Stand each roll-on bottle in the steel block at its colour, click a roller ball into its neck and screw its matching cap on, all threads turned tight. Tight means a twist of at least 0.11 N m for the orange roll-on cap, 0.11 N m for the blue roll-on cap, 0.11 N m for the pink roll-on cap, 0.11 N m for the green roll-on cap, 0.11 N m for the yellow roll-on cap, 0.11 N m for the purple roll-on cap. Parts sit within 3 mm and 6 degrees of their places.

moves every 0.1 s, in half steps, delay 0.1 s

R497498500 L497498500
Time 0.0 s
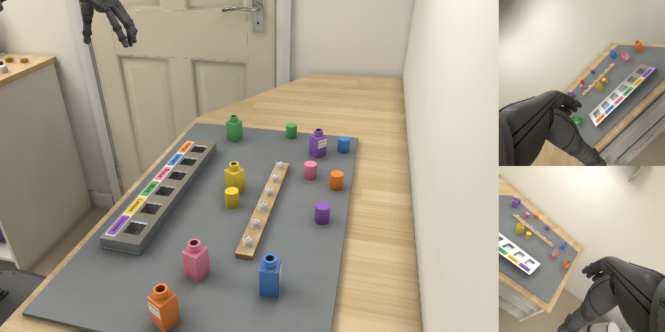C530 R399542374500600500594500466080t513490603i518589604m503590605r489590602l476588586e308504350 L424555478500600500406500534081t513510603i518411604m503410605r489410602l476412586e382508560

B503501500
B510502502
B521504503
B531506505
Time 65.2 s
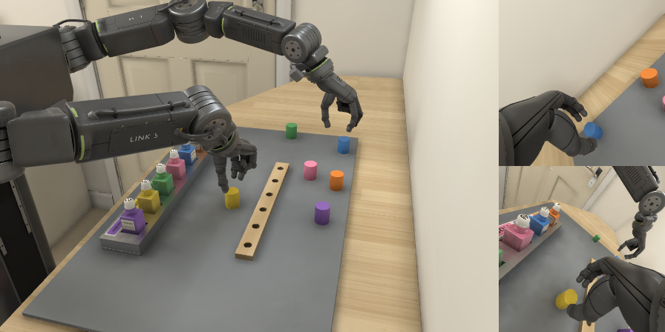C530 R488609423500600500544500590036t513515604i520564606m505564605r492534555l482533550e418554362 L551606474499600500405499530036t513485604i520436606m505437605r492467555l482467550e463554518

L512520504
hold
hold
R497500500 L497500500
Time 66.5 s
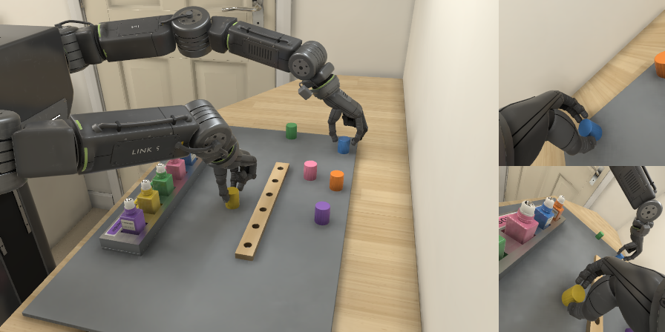C530 R488615423500600500544500590027t513519604i520558606m505559605r492534555l482533550e418557362 L553615474500600500404500528027t513481604i520442606m505441605r492467555l482467550e464560515

Rt500504500i500494500m500495500 Lt500496500i500506500m500505500
Rt500504500i500494500m500495500 Lt500496500i500507500m500505500
Rt500501500i499498500m500499500 Lt500499500i500503499m500501500
Rt501510497i499495498m500496498r500500499l500500499 Lt501490497i499505498m500503498r500500499
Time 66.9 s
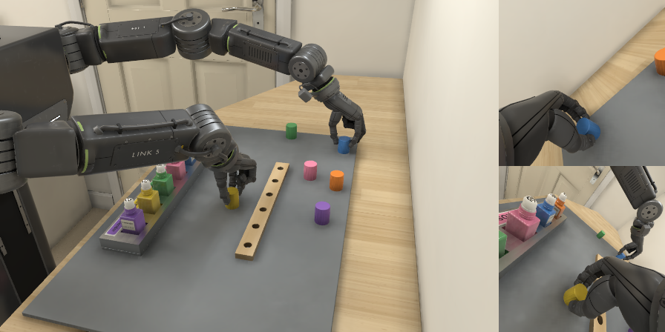C530 R488616423500600500544500590022t512520605i521554606m505555606r492534555l482533550e418557362 L553616475500600500404500528022t512480605i521446606m505445606r492467555l482467550e464561515

R497498500500498500500t502520494i498491497m500493497r500500498l500500498 L494498501t502480494i498509497m500507497r500500498l501499498
R497490500500494500500t503525491i498488495m499490495r500500497 L493488500501498498500t503475491i498512496m500510496r500500497
R493476500500488500500l501500498 L484476499501496498500i498513496
R476456496500474500500t502524492i498486496m500489496r500500498l501500498 L460464491501492498500i498514495m499511496r500500498l500500498e488448531
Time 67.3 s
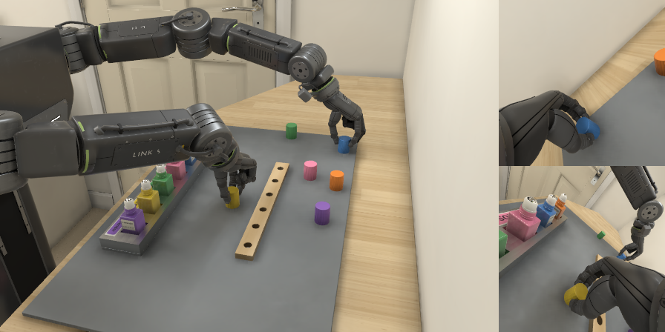C530 R488615423500600500542500591019t513523604i520554605m504555605r492533553l482533548e418557362 L552615475500600501404500527019t513477604i521446606m506445605r492467553l482466548e464559516

R458438490500458500500r500500498 L427460486500488500500r500500498e483434552
R429428482500442500500r500500498l500500498 L390458479500482500500r500500498l500500498e475424568
R408426478500430500500 L365460474499478502500e471440573
R395426473500422500500m499489495r500500498l500500498 L352460470500476500500r500500498l500499498e470448564
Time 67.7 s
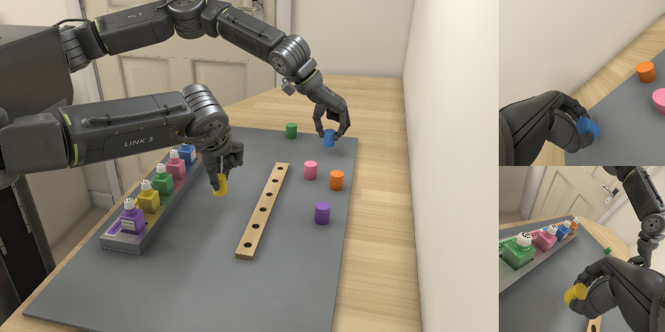C530 R478604420501600500514500599019t512522604i521554606m506555605r492533551l483533546e415555358 L537608472500600501402500518019t513477604i521446606m505445605r492467550l482466545e460547527

R389430471500420503500 L348460470500476500500e471452548
R390436472500422503500e470468479 L349458468500476500500e472448529
R396444474500428503500r500501499l500501499e470450487 L348460470499476502500r500499499l500499498e475450514
R408460478500438503500e471444492 L348460470499476502500e475442497
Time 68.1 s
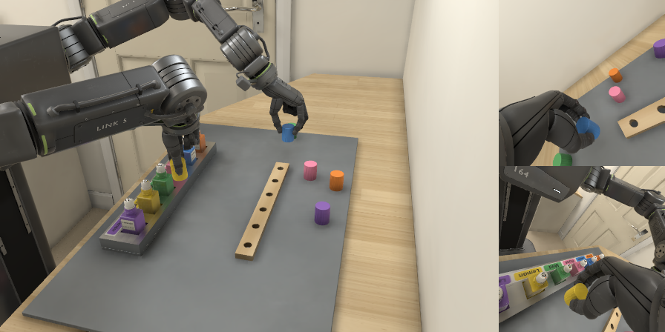C530 R461593416501600500470500595019t512522604i521554606m505555605r492533549l482533544e409550354 L512602466501600500400501504019t513477604i521446606m504446605r492466549l482465544e455539534

R425476482499450502500e477444498 L348460470500474503500e476440486
R449494486499466502500t503524492r499501499l500501499e484462501 L348460470500474503500r499499499e470422467
R469506493499478502500e494482501 L348462470500476503500e454398444
R485510497e500496503 L356464473502476501500e442390433
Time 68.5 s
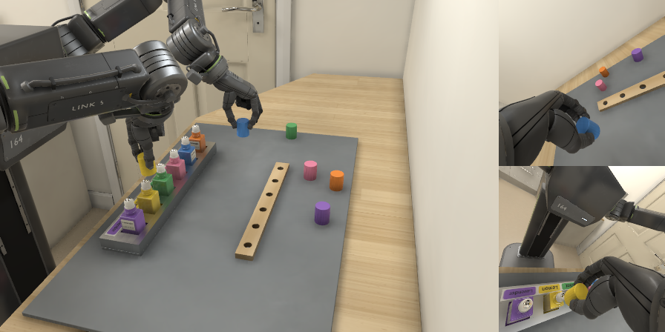C530 R451591414501600500449500586019t512522604i521554606m505555605r491535548l482535543e405543353 L487596461501600499401501490019t513477604i521446606m504446605r491465547l482465542e450526530

L368466476502478501500e434396427
Ri497487495r500501499 L387474480503480502500e439416433
L408482485500484503500i497514495r500499499e441432437
L435496489500490503500e460456453
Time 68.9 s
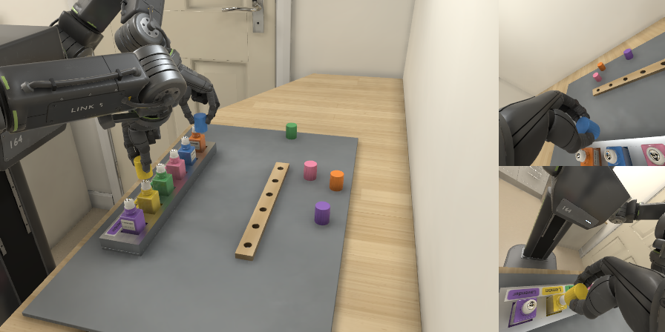C530 R450592413500600500447500585019t512522604i520554606m505554605r491535547l482535543e405543353 L468591458501600500402501478019t513477604i521446606m504446605r491465547l482465542e439510519

L460506491500494503500e478476468
hold
L491504499
hold
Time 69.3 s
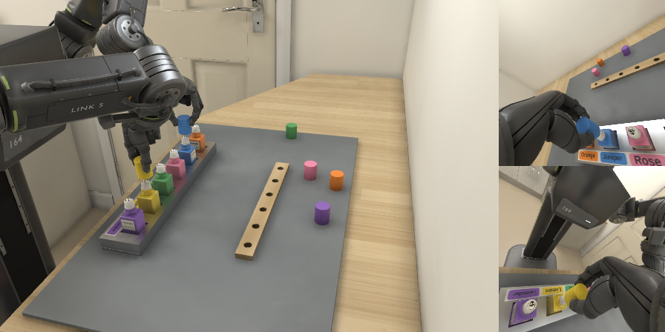C530 R450592413500600500447500585019t512522604i519554606m505554605r491536547l482535543e405543353 L463592457500600500403500476019t513477604i521446606m504446605r491464547l482465542e436507515

R497498500
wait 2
R496508502 L497508500
R494518501 L496520502
R494532501 L496534502
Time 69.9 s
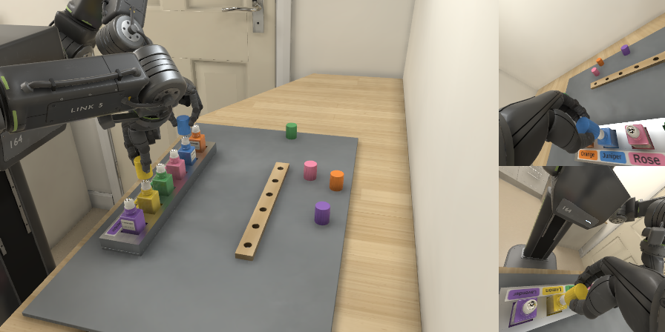C530 R450593413500600500447500585019t512522604i519554606m505554605r491536547l482535543e405543353 L463593457500600500403500476019t513477604i521446606m504446605r491464547l482465542e437508514

R496540499 L497540500
R497536500 L497536500
R499528502500508500500 L499528502498508499500
R499514502500546500500e473498479 L498516503500546500500
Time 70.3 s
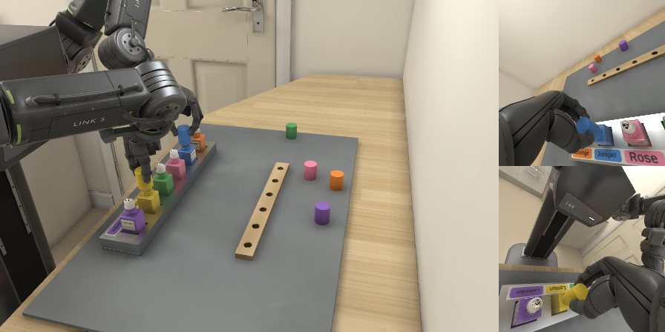C530 R450599413500600500447500585019t512522604i519554606m505554605r491536547l482535543e406546352 L462599457500600501403500476019t513477604i521446606m504445605r491464547l482465542e439510512

R498506503500592500500e441484462 L498508503499592502500e530544601
R498502503500626500500 L496502502499626502500e545590656
R498502503501640498500 L497502500498640499500e541616675
R500502503501642498500e418446477 L499502504498640499500e523622660
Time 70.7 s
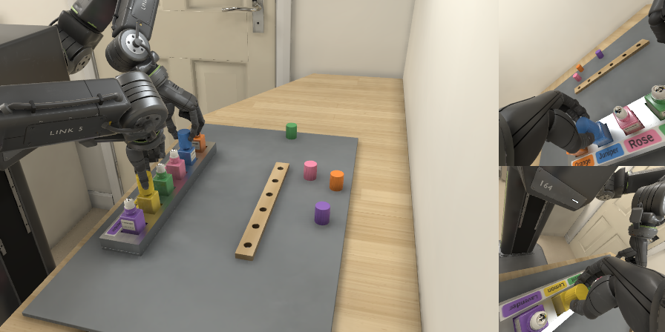C530 R450600413500600499495501600019t511522604i519553605m505555605r491536547l482535543e395542346 L462600456499600501404499526019t513477604i521446605m504446605r491464547l482465542e445520532

R499500502502638497500 L499504504498638499500
R497500500504628498500e455404530 L500502503498628499500
R497500500503614500500e474410541 L502502501497616498500e504570557
R496502502503606500500e495450531 L502502501496608499500e517582539
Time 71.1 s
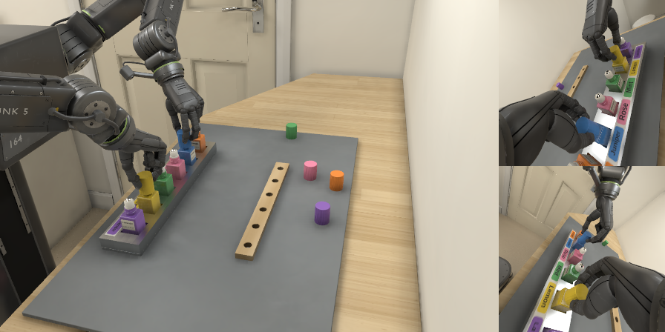C530 R450600414500600499567501574019t511522604i519553605m505554605r491536547l482535543e386528348 L462600457499600502449498586019t513477604i521446605m504446605r491464547l482465542e445534548

R499502502500612500500t505524491m500490496r500501500e521498512 L502502501497614500500t501477492i497515495
R502502501500626497500e549522510 L500502500499626502500
R504500498499638494500 L498502499497636500500
R503500500499644494500e586472577 L498502499496642502500
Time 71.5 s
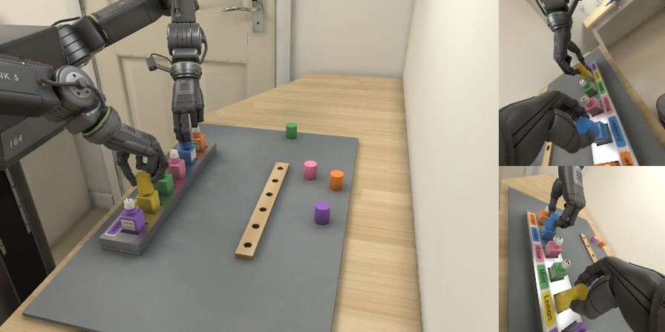C530 R450600414498600500598502518019t512523604i520554606m505555605r492536547l482535543e391528351 L463600457501600502513498599019t513477604i520446605m504446605r491464547l482465542e451547549

R502500501498644496500e582430623 L498502499498646503500
R500500500497640498500t503519494i499489496m499491497e564404659 L497502500498642503500t501481494i498512496m500508496e548518399
R500500500497604498500t501507498i500496499m500497499e539420637 L497502500498604503500t500493499i499505499m500503499
R498500499497554498500t500499500i500501500m500501500 L497500500498554503500t500501500i500499500m500499500
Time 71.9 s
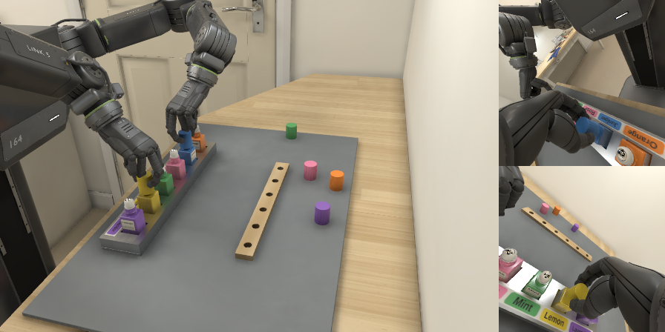C530 R450600414499600501581501441019t512522604i520554605m505555605r492536547l482535543e402515372 L463600457501600500581499559019t513478604i520446606m504446604r491464547l482465542e458551535

R497500498498480499500t500499500 L497500500500480500500t500501500e492490514
R495500497500418500500t501499500i499502500m500502500e461522427 L498502499500420500500t500501500i500498500m500498500
R494500498500378500500t501498500i499502500m500502500e444562371 L499500502501378498500t500502500i500498500m500498500
R493498500501362498500t500496500i500506500m500505500r500500501l500500501e434600347 L497498500500362500500t500504500i500494500m500495500r500500501l500500501
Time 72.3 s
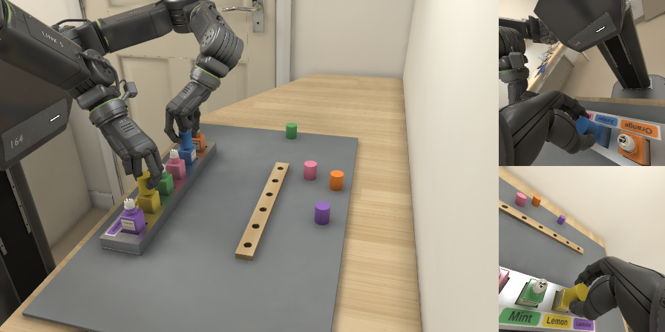C530 R450601414499600500588501452024t512520604i520556606m505557605r492536547l482535543e398517366 L463601457500600500573499568024t513480604i520443606m504443605r491464547l482465542e455549541

R494498498501360498500t500495500i500506500m500506500r500498503l500500502e431610362 L497496500497360500500t500505500i500493500m500494500r500500503l500501503
R498498496501364498500t500497500m500504500r500499502l500499502e437604391 L497496498497364500500t500503500i500496500m501495500r500503504l501503503
R501498496501370498500m500501500r500499505l501498504e452586425 L496496499496372499500m501498500r500502505l500501503
R502498497502380497500l500499503 L494496501497380500500r500500503l501502503e465420490
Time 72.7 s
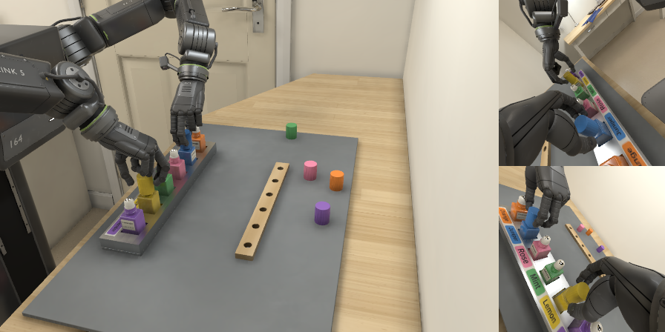C530 R449601414498600499596502529034t512516604i520563606m505563605r492535550l482534545e387533346 L463601457501600502501498600034t513484604i520437606m505437605r491466550l482467545e447537549

R504496498503382495500l500500503e494574464 L494496501497386500500r500500503e489464485
R504496501504378498500r500500502l500500502 L496496499497380500500r500500503l501501502e516498474
R503498502504370498500 L501496498497370498500r500500502
R500498503503362500500r500500501 L502496497498360496500r500500502l500500501e531468407
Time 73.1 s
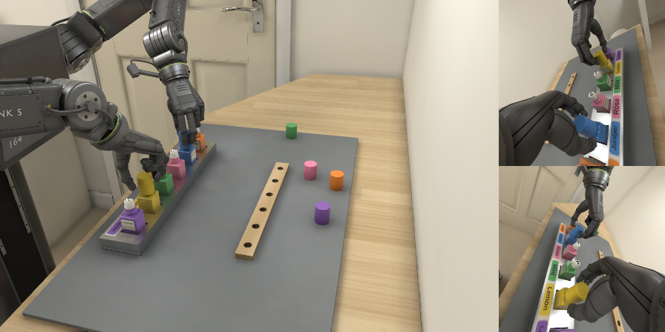C530 R450601413499600498555502584034t512516604i519563606m505563605r492535554l482533549e389545342 L462601457499600502438498579035t513484604i520437606m505437605r492466554l482468548e447533546

R499498502504358501500r500499501l500500501 L501496496498356496500r500500501e515430367
R498498503504354501500 L498496496500356497500l500500501e486394332
R498498503504362501500t500502500i500496499m500498500e591508561 L498496499501362496500t500497500i499504499m500502500l500499501e455384320
R498498503503402500500t500505500i500494499m500496500e567488551 L500496503501400496500t500495500i499507499m500504500e451412364
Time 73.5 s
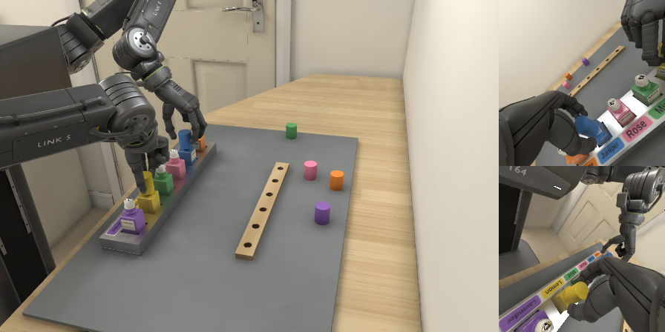C530 R450601413500600499477501597034t512516604i519563606m505563605r492534555l482533550e402552348 L462601456498600500400498509034t513484604i520437606m505437605r492466555l482468549e446518522

R498498503i500495500m500496500l501500500 Lt500495500i500506500m500504500
Rt500504500i500496500m500496500e511480515 Lt500496500i500504500m500504500
Rt500504500i500496500m500496500 Lt500496500i500504500m500504500
Ri500496500m500496500 Lt500501500i499500500m500504500
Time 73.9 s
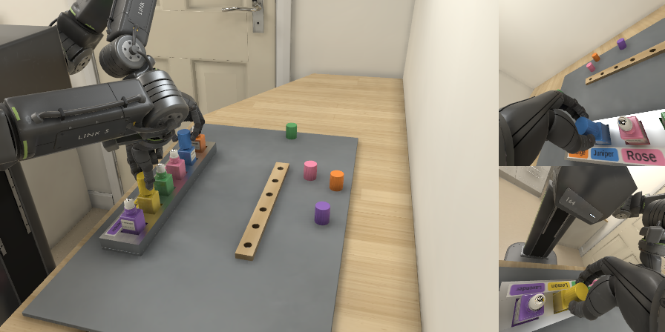C530 R450601413500600500447500585024t512520604i520557605m505558605r492534555l482533550e406549352 L462601457500600500403500476024t513479605i520444605m505442605r492466555l482467550e442512513

R499498502500508500500t500499500i500501500m500496500 L498500499502508501500i500499500m500504500
R499500502500546500500t500504499i500498499m500499499 L500500500502548501500t500494499i500503500m500501500
R498500499500592500500t501514496i499494498m500496498r500500499l500500499 L497500500500592500500t501483496i499508498m500504498r500500498l500500498e515532598
R498500499498626499500t502519495i499492498m500494497r500500497l500500498 L496500502500626500500t501481494i499509497m500506497l501500498e526570648
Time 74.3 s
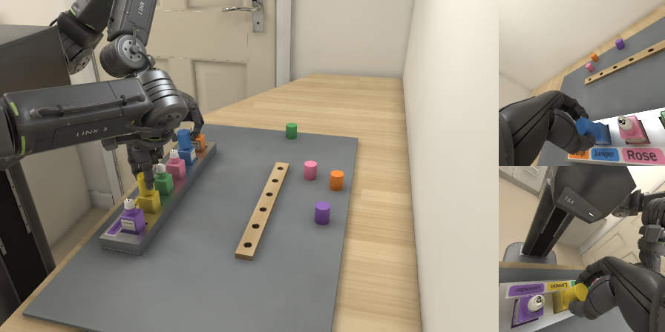C530 R450601413500600500459500591022t512521604i520556605m505556605r492534555l482533550e402548349 L463601456500600500401500490022t513479604i520444606m505444605r492466555l482467550e442514519

R497498500500640497500t503519495i499491498m499491497 L495500504498640499500i499510497m500507497r500500497e527604668
R497498500501644498500t503520494i499489497m499490496r500500498l501500498 L498500503498644499500t501481494i499511497m500509497l501499498e517614658
R497498500502642497500t503521493i498488497m499489496r500500498l501500498 L501500506498642499500t501480493i498512496m500510496r500500498e504608630
R497498500504630498500i498488496m500489496r500500498 L502500504498630499500t501479493i498513496r500500498l500500498
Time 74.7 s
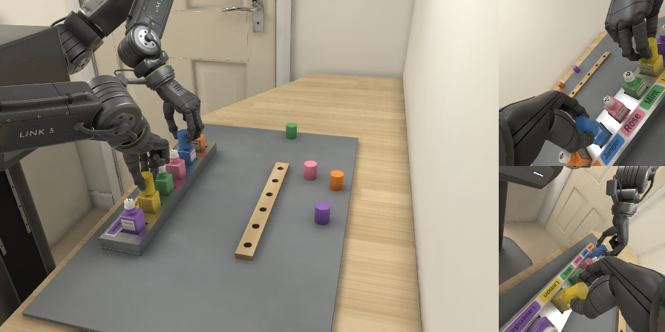C530 R450601413500600498537502593019t512524604i521556605m505556605r492534552l483533547e388539344 L462601457499600501423498563020t513477604i520445605m505444605r492466552l483466547e446530544

R494498501504614498500r500500498l500500498e474404541 L502498501496616499500r500500498l500500498e504576557
R493500503503608500500i498488496r500500498l500500498e497452525 L503498500496608499500t501478492i498512496m499510496r500500498e516586536
R496500502500616500500e524498512 L503500500497616500500
R500498500500630497500 L501500498497630500500r500499498l500499498
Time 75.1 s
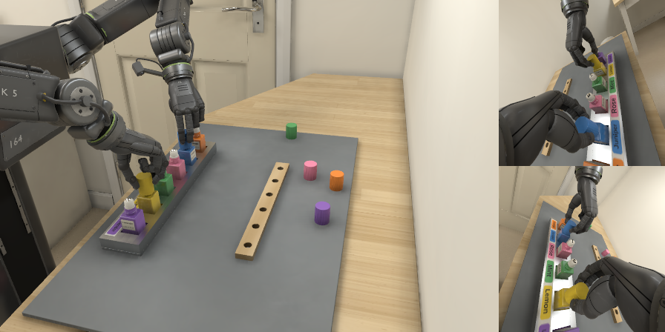C530 R449601413499600499587502550019t511523604i520555605m505555605r492533550l482533545e386528349 L462601457500600501480499598019t513477604i520445605m505444604r492466550l482466545e448543551

R501498498501642496500t504522492r500501498l500501499 L498498499498640503500
R500498500501646496500e586452594 L497498498498646503500e552552432
R500500503500646497500e581418639 L497498498498646503500e553532410
R499498502497634498500t503516495i499492497m500493497e563404666 L497498498498636503500t501485496i499509498m500507498r500499499e544502402
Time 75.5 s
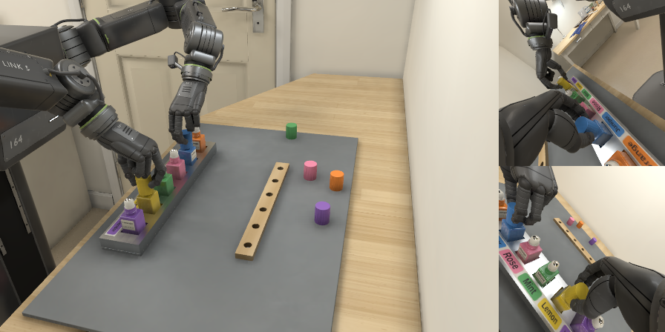C530 R450601413499600501596501473019t512523604i520555605m505555605r492534548l482534544e398521361 L463601457501600501556499583019t513477604i520445605m505445604r492465548l482465543e456553542

R497498500497594498500t501504499i500497499m500498499e535428632 L496498499498594503500t500495499i500503499m500502499r500500499e527484423
R496496499497550498500t500499500i500501500m500501500r500500501 Lt500501500i500499500m500499500r500500501
Rt500499500m500501500 L497498498500516500500t500501500i500499500m500499500
Rt500499500i499502500m500502500 Lt500501500i500498500m500498500r500500501
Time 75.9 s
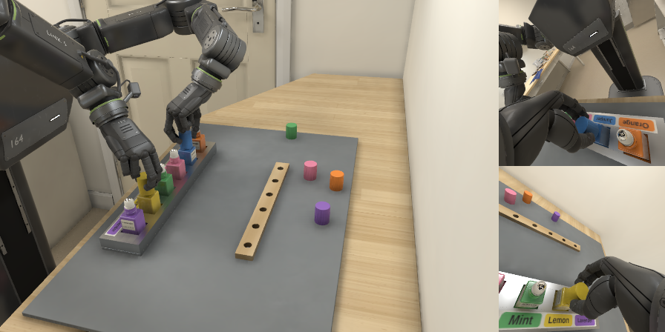C530 R450601414500600500571500429023t511521604i521556605m505557605r492534548l482534544e402512377 L463601457499600500589501545023t513478604i520443605m505443605r492465548l482465543e459551533

Rt500498500i500502500m500502500 Lt500502500i500498500m500498500
Rt501494500i500506500m500505500r500500501l500500501 Lt499505500i500495500m500495500r500501501l500500501
Rt501495500i500505500r500499502l500498502 Lr500501504l500501503
Rt501497500r500500505l500499504
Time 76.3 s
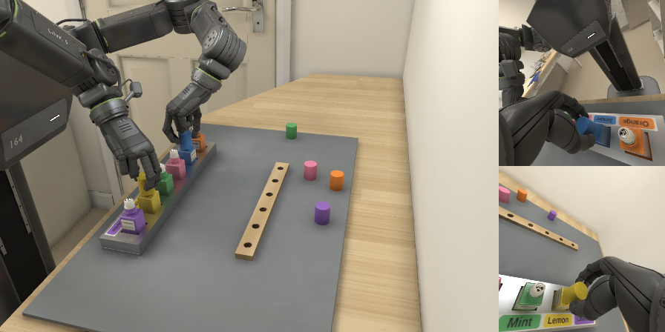C530 R450601413500600500570500429031t512517604i521561605m505561605r492534549l482534544e402512378 L463601457500600500589500545030t513482604i520440605m505439605r492466549l482465544e459550533

Lm501499500r500501503l500501504
Rl500500502 Lr500500502l500501503
Rr500500502l500499502 L496498499r500500502l500501503
Rl500500501 Lr500499502
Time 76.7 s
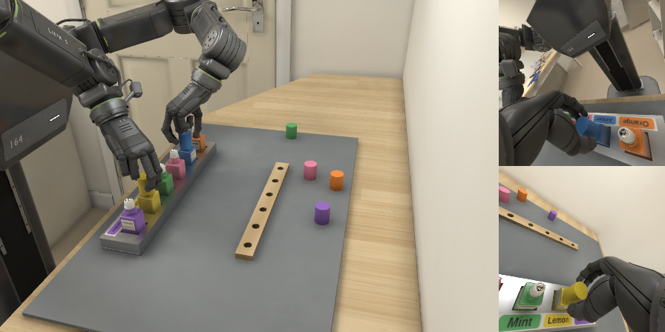C530 R450601413500600500570500429034t512516604i520563605m505562605r492534554l482533548e402512378 L463601457500600500589500545034t513484604i520438606m505438605r492467554l482467548e459550533

Rl500500502
hold
hold
R500500500500454500500 L498500499500454500500e487488530
R499500502502408501500e463544399 L498500499501408498500
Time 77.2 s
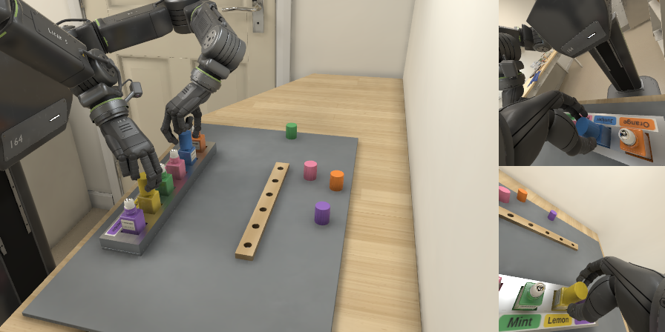C530 R450601413500600500571500430034t512516604i520563605m505562605r492534555l482533550e402512377 L462601457500600500589500546034t513484604i520438606m506438605r492466555l482468549e458550534

R497500500502372501500e446582350 L497498500501372498500
R496498499501360498500e437610339 L497498500500360500500
R498498496501360498500e433620358 L497496500497360500500
R498500496501364498500 L497496500497364500500
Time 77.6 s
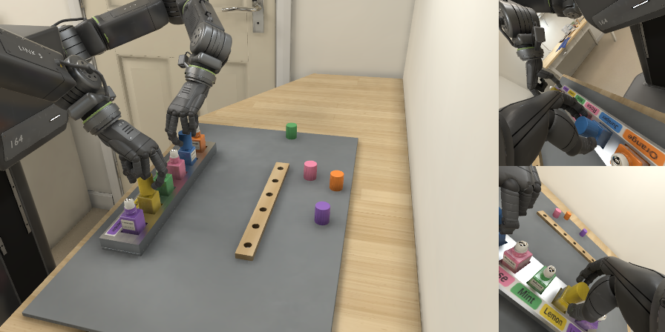C530 R450601414498600500600502492034t512516604i520563605m505562605r492534555l482533550e392527353 L463601457501600502538498592034t513484604i520438606m506438605r492466555l482468549e450542547

R501500496502372497500 L496496499496374499500
R501496498503382495500e470562455 L493496500497384500500e462412481
R503496500503386495500 L493498500497388500500e488460482
R504496501504382498500 L496498499497382500500e513496475
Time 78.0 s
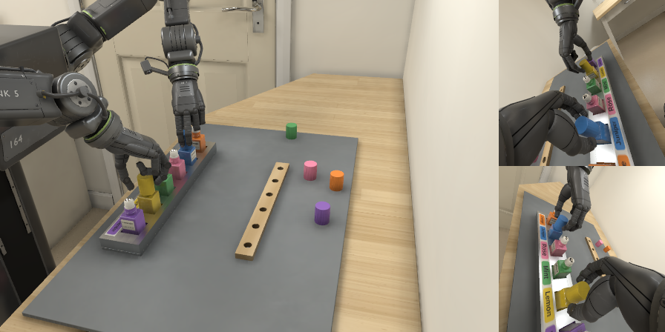C530 R449601413499600499580502560034t512516604i520563605m505562605r492534555l482533550e386538343 L462601457500600502467498595034t513484604i520438606m506438605r492466555l482468549e443529547

R504498501503372500500 L502496497497370498500
R503498502503362500500 L504494498498362496500
R498496503504356501500 L502494497498358496500e519448374
R498496503504354501500 L500496497500356497500e495420343
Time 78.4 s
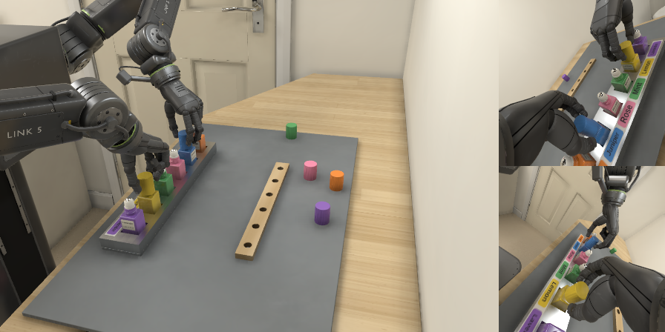C530 R450601413499600498519502598034t512516604i520563605m505562605r492534555l482533550e395550344 L462601457498600501412498548034t513484604i520438606m506438605r492466555l482468549e447525535

R497496505504362501500t500503500i500498500m500498500e590510560 L498498499501362496500t500497500i500504500m500502500e465404327
R498498503503402500500t500505500i500496500m500496500 L497498500501400496500t500495500i500506500m500504500e459426367
R498498503i500496500m500496500 L499496502t500495500i500506500
Rt500504500i500496500m501496500 Lt500496500i500506500m500504501
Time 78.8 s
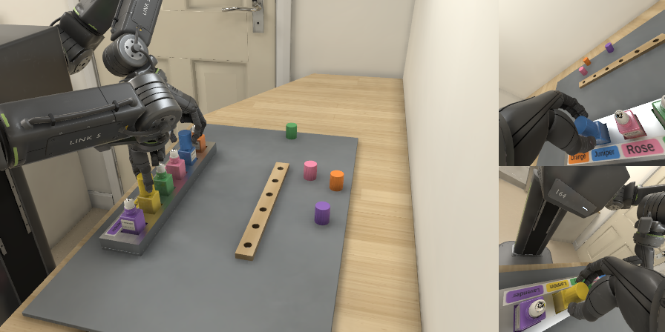C530 R450601413500600500451500587028t512519604i520560605m505560605r492534555l482533550e406551351 L462601456500600500402500480027t513481604i520442606m506440605r492466555l482468549e442513513

Rt500504500i500496500m501496500 Lt500496500i500506500m500504501
Rt500504500i500496500m500496500 Lt500501500i499501500m500505500
R499500502500508500500t500499500i500496500m500501500 L497500500502508501500t500499499i499503499m500501499
R497500500500548500500t500501500i499500500m500499500e469490478 L497500500500548500500t501489497i499507498m500504498r500500499
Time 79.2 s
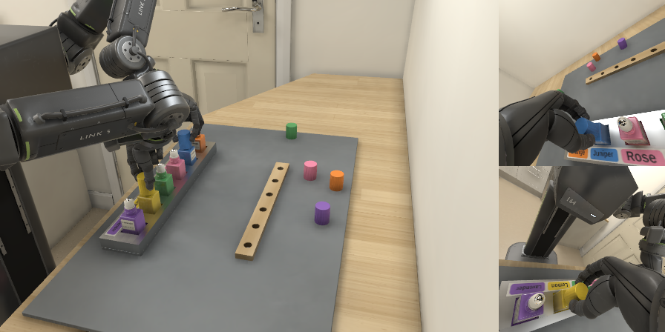C530 R450601413500600500447500585022t513521605i520556605m505556605r492534555l482533550e406551351 L462601457500600500403500476023t513480605i520445606m506444606r492466555l482468549e442512512

R497500500498592499500t501511497i499497499m500495498l501500499 L497500500500592500500t502480494i499510497m499507497r500500497l501499498e515530598
R497500500498626499500t502520494i498493498m499491497r499500498l501500498 L496500502500626500500t502478494i498511497m499509497e530572650
R497498500501640498500t503523492i499489497m499489496 L498500503500640500500t501478493i498513496m499510496r500500498e530602667
R497498500501642498500t503522492m499488495r500500498l501500498 L499500504498642499500t501478492i498514495m500511496r499500498l500500498e520618660
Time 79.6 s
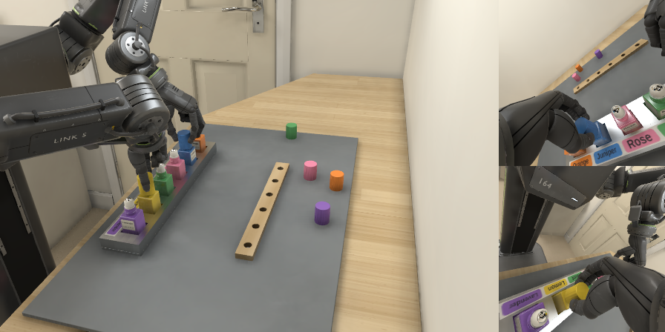C530 R450601413500600498496502600020t512523604i520556605m505556605r492534554l482533549e395546345 L462601456499600501404499527019t514477604i520446606m504444605r492466553l482467548e445521532

R497498500501640498500i498488496r500500498l501500498 L501500506498640499500r499500498e504606630
R497498500504628498500r500500498e454404521 L499500504498630499500r500500498l500500498
R494498501504618498500m500489496r500500498l500500498e476426527 L502498501496620499500e503574558
R493500503503612500500e501472516 L503498500496614499500r500499498l500499498e518590537
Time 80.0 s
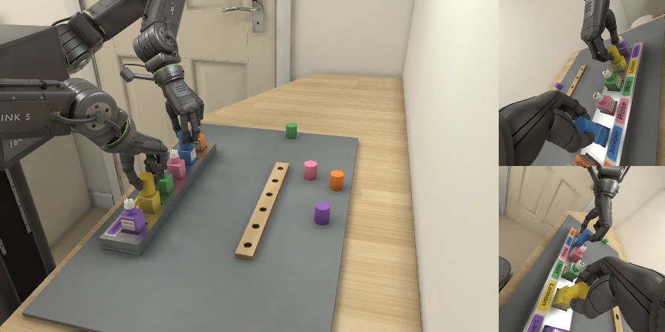C530 R450601413500600498568501573019t512524604i520556605m504556605r492534551l483533547e386532346 L462601457499600502451498587018t513477604i521447605m505444605r492466550l482467546e446535549

R496498502501622498500r500500498l500500498e529498515 L503498500497622500500
R502498501500634497500 L502500501497632500500
R502498501501644496500e578468567 L498498499496642502500t500478492r500499498l500499499
R502498501501646496500r500501498l500501499e587434607 L497498498498646503500
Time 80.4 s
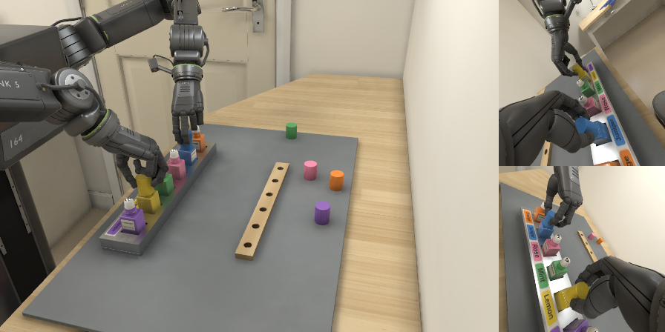C530 R450601413498600500599502512019t512524604i520556605m504556605r492533549l482533545e392530351 L463601457501600502519498598018t513477604i521447605m505444605r492465549l482466544e452549549

R499498502498646496500e577402651 L497498498498646503500e552530407
R497498500497632498500t501514496i499492498m501493498r500500499e556394668 L497498498498632503500t501485496i498508498m500507498e543500400
R497496498496590499500t500503499i500498499m500498499r500499501l500499500 L497498498498590503500t500497499i499502499m500502499e525484425
R497496498497532498500t500499500i500501500m500501500 L497498498499532502500t500501500i500499500m500499500r500500501
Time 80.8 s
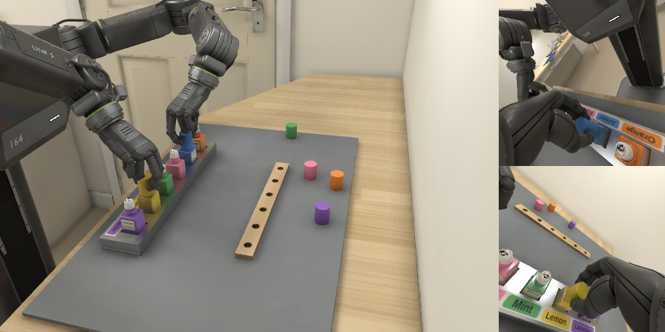C530 R450601414500600501578501438020t512523604i520556605m505556605r492534548l482534544e402514374 L463601457500600500584500555019t513477604i521447606m505444605r492464547l482465543e459552535

R498498496498460499500t501499500i500502500m499501500l500499501e478496480 L497498498500460500500t500501500i500499500m500499500e486480524
R498498499500404500500t501499500i500502500m500502500e458534407 L496498499503404500500t500501500i500498500m500498500
R497498500500372503500t500498500i500503500m500502500e443580358 L497498500501370498500t500502500i500498500m500497500
R497498500500362500500t500494500i500505500m500505500r500500501l501500501e436612343 L497498500500360500500t500506500i500491500m500494500r500500501l500501502
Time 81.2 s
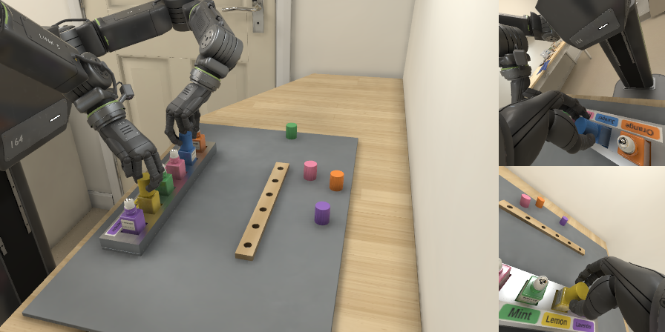C530 R450601414500600500590501457024t512521604i520558605m504558605r492533549l482533545e397518364 L463601457501600501569499572024t513480604i522444606m505442605r492464548l482465543e455547542

R498500496501364498500t500495500i500504500m501504500r500500502e433618365 L498498499497364500500t500505500i499493500r500502503
R499500494501368498500r500501504l500501503e439598402 L497498498497370500500t500503500m501498500r500502503l501502504
R500500497501378498500l500500503 L496496499497382500500r500502503l500501503
R501496498502388497500r500500502l500500503 L493496500497392500500i499500500r500501503l500500503e463412479
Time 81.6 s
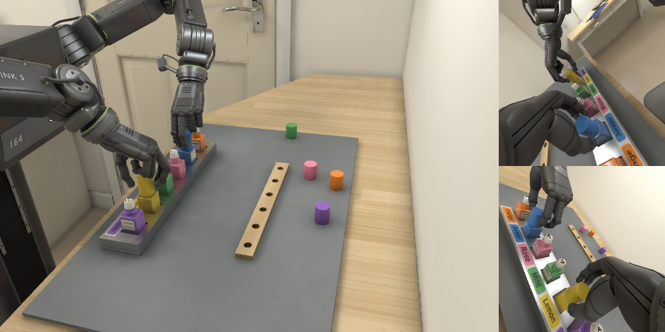C530 R450602413498600499595502532034t512516604i520563605m505563605r492534552l482533547e387534346 L463602457501600502497498600035t513484604i521437606m505437605r492466551l482467547e446534548

R503496500502394497500r500500502e495560469 L493496503497396500500l500500502e487460484
R504496501504388498500 L496498499498388499500e517506480
R503500502503376500500l500500501 L501496498497374498500r500499502l501501502
R502498501503366500500r500500501 L505496496497362498500
